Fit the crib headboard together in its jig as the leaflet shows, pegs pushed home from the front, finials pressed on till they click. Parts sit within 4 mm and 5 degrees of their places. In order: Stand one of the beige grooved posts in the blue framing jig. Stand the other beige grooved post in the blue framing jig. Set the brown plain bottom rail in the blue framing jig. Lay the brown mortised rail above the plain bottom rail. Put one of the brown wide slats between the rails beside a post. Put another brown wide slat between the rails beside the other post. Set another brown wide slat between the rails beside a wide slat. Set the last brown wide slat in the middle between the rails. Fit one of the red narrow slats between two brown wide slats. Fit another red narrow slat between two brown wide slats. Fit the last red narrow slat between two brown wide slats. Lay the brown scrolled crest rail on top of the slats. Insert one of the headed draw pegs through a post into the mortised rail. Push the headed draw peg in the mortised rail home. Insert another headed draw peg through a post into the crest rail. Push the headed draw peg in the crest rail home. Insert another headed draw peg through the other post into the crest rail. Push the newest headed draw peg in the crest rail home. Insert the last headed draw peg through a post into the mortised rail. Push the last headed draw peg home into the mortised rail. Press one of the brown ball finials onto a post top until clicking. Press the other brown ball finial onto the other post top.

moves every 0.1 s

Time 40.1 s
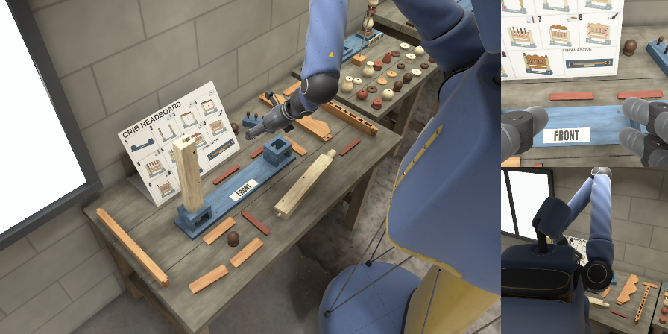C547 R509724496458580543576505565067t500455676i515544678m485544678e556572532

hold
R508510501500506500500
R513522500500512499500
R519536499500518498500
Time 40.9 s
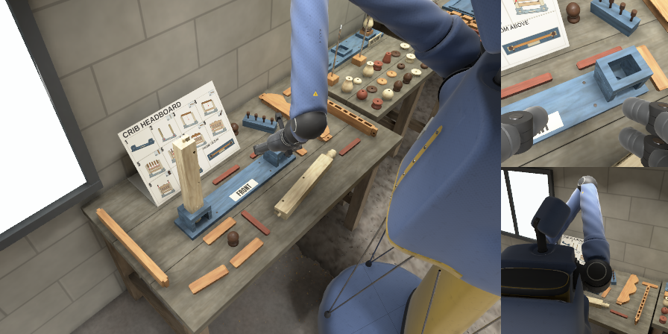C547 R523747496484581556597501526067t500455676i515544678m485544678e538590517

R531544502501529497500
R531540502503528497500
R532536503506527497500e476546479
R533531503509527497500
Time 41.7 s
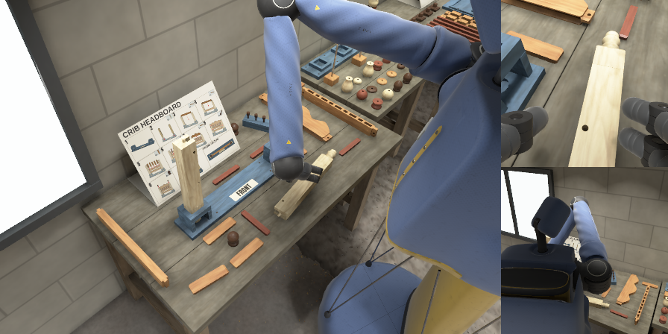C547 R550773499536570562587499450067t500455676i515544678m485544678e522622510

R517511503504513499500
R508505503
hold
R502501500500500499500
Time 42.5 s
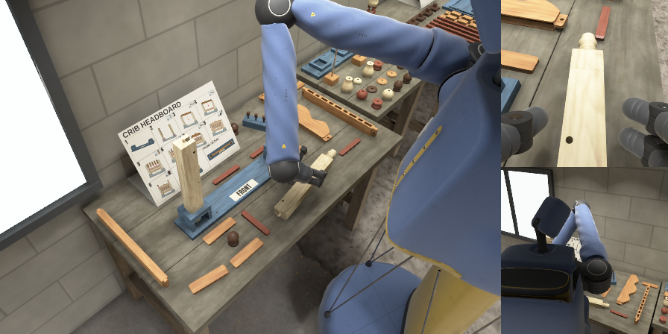C547 R554776500544567560580500440067t500455676i515544678m485544678e521627513

R502523501
R502530501
R501530500
R501523500
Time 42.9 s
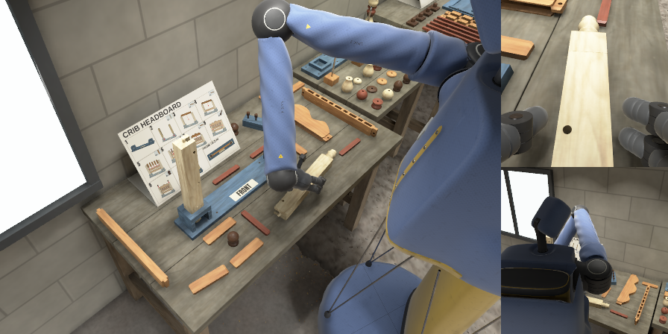C547 R555787500545566560580500440067t500455676i515544678m485544678e519637511

R501516500e495513485
R501509501
hold
hold
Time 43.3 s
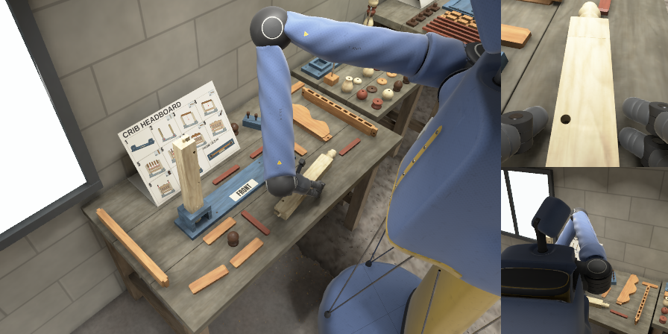C547 R554791500544567560580500440067t500455676i515544678m485544678e518641510

hold
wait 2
R502502502
hold
R502502502
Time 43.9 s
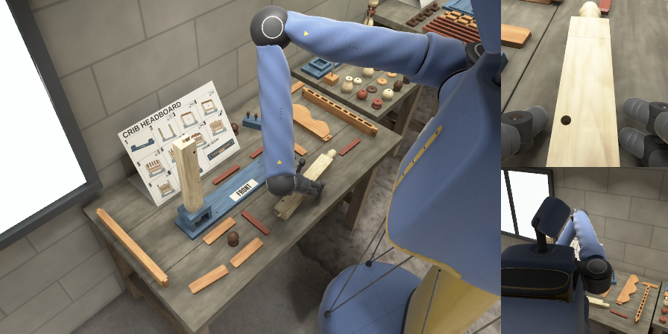C547 R555791500544567560580500440067t500455676i515544678m485544677e518641511

Rm500501501
hold
Ri500499500m500500501
Rt500509501i500491501m500491501
Rt500512500i500488500m500488500
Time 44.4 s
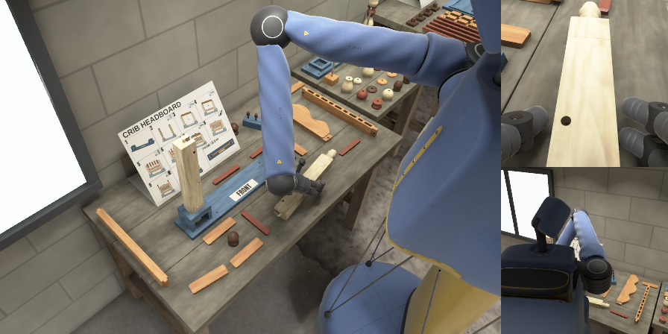C547 R555791500545567559580500440064t500457676i515542678m485543678e518641511

Rt500512500i500488500m500488500
Rt500505500i500495500m500488500
Rt500506499i500496499m500497499
R501502501500500501500t500517495i500487496m500491497
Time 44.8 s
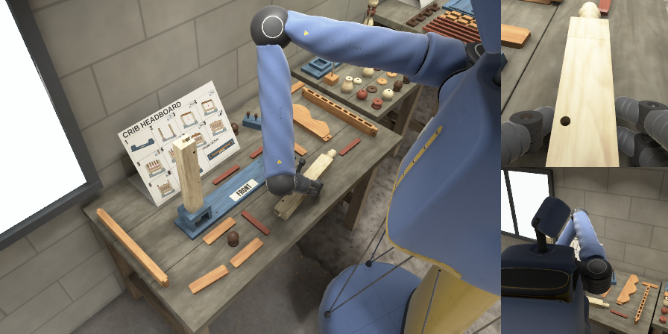C547 R555791500545567560580499440049t500464677i515535679m485535679e518641511

Rt500527491i500479494m500483495
R501502501t500528490i500477493m500481495
R501495501t500528490i500475493m500480495
R501485501m500479495
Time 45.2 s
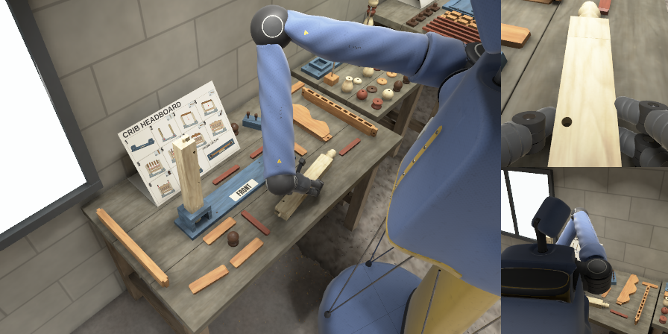C547 R555790500545567559580499440045t500467676i515535678m485535677e518640511

R501474501499499500500m500480495
R502467501498499499500
R502468501495498498500e508467502
R503475502490496495500
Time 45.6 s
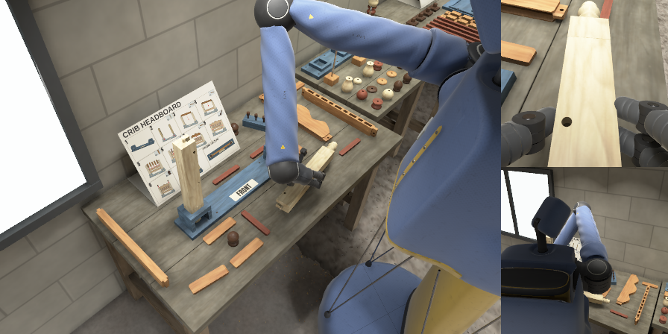C547 R555778500544569558581497442045t500467676i515534678m485534678e522628516

R503482503486495493500
R503485504484494492500
R501484506483494492500
R498482507483494492500
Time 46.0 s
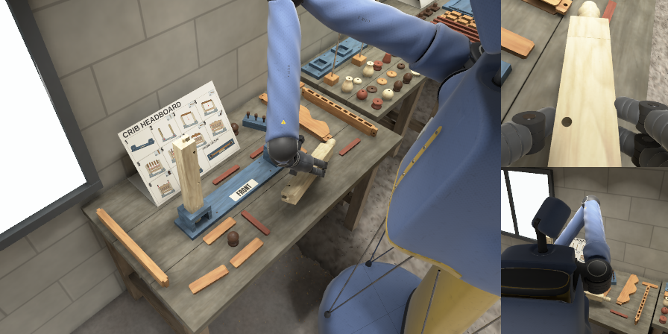C547 R556771501548575546584476452045t500467676i515534678m485534678e528618530

R494479510483493493500
R492478513482492495500
R490476515482492497500e525488542
R488475517482492497500e527490544
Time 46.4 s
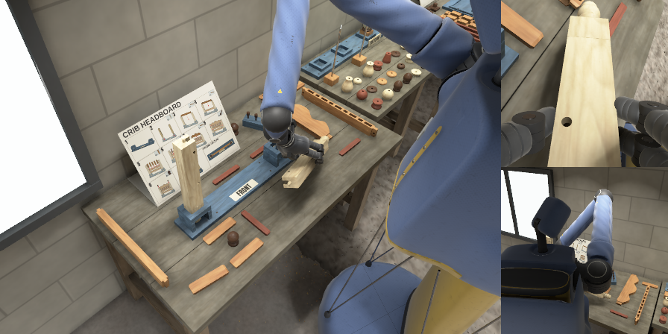C547 R552762505550581532586459470045t500467676i515534678m485534678e540609549

R485474519482492497500e527485534
R484472520482492497500e526478523
R484472519482491498500e525481520
R483472519482491498500e523494525
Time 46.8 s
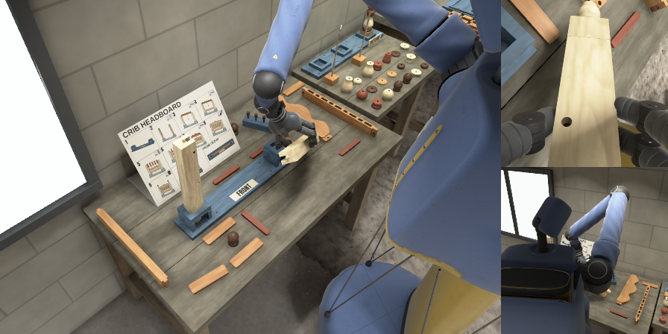C547 R545751513551585516586450493045t500467676i515534678m485534678e554602566

R484473520482492497500e521501525
R485474521482492497500
R486476519482491498500
R487476516483491500500
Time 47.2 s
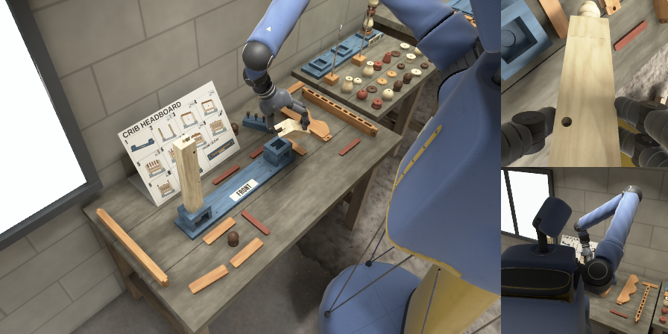C547 R538740520553585500584448517045t500467676i515534678m485534678e566600579

R488476516483491502500
R490477516483492503500
R492478516482492504500
R492480516482492505500e515505516
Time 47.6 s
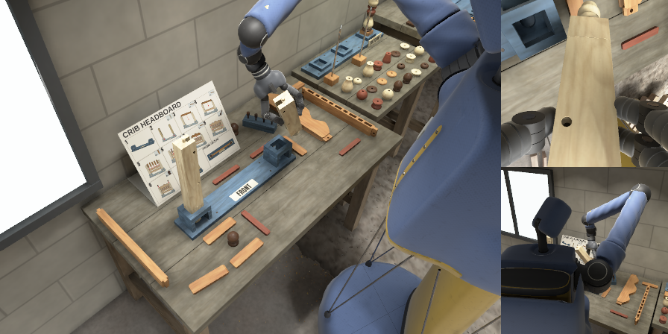C547 R533731526551584485582458539045t500467676i515534678m485534678e577597586

R492481515482491505500e513510517
R493482514483491505500
R494481513483492505500
R494481512482492505500
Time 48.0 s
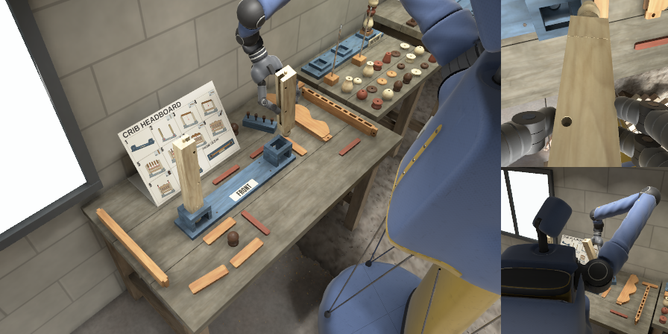C547 R530723531548582469578476558045t500467676i515534678m485534678e586599595

R494482512482492505500
R494483512484492504500
R495490511487494503500
R497499508490495503500e488508497
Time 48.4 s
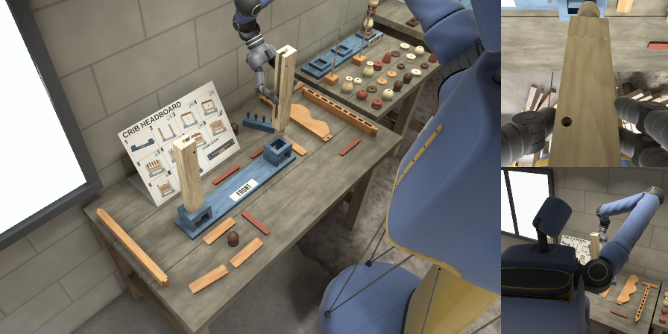C547 R527716535548576456572495569045t500467676i515534678m485534678e590599597

R499510505494497502500e487518502
R501518503e485522503
R501516501499500500500e485515499
R501508501
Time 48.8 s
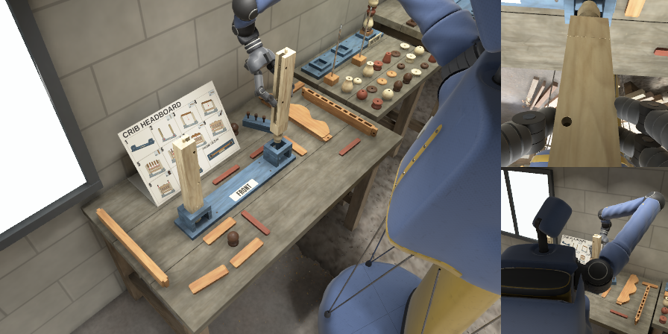C547 R526722536548574453570500571045t500467676i515534678m485534678e589606600

hold
hold
hold
hold
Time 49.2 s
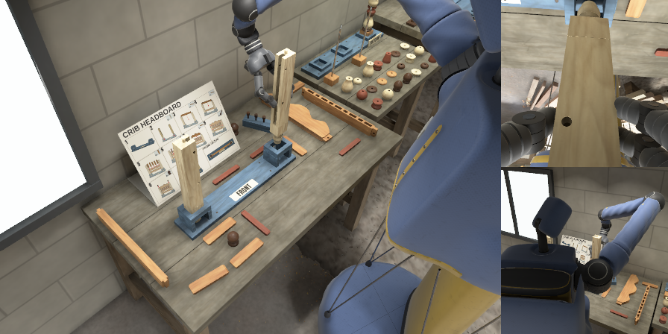C547 R526722536548574453570500571045t500467676i515534678m485534678e589606600

R502509500500499499500
R502519498
R502525499500499499500
R501524500
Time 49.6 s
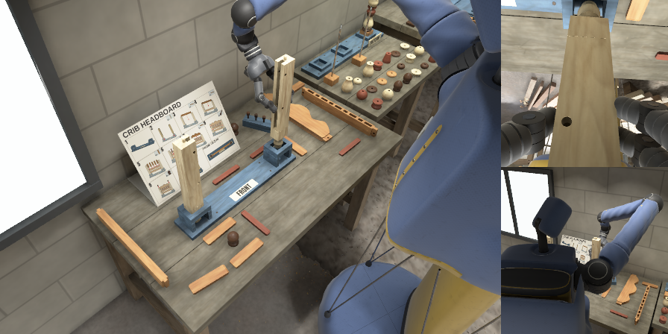C547 R526728535549574453569499572045t500467676i515534678m485534678e586610600

R501520501
R502516501
R502514501
R502515501
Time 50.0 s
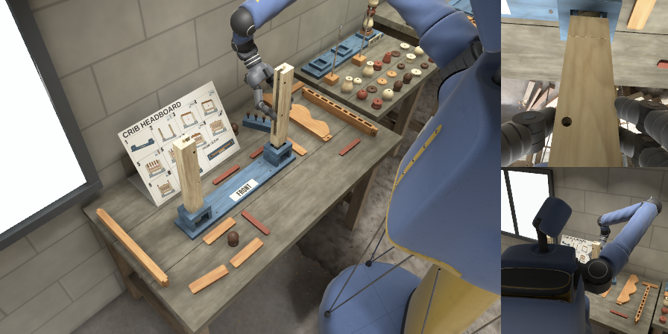C547 R526736535549573453569499572045t500467676i515534678m485534678e584615601

R500515501
R500514501e486515497
R501513501e488518499
R502512501e489517499
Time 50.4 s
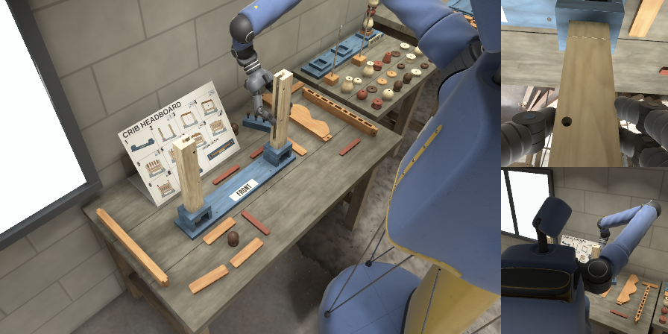C547 R526742535549573453569499572045t500467676i515534678m485534678e582621603

R502512501
R501510501
R501507501
hold
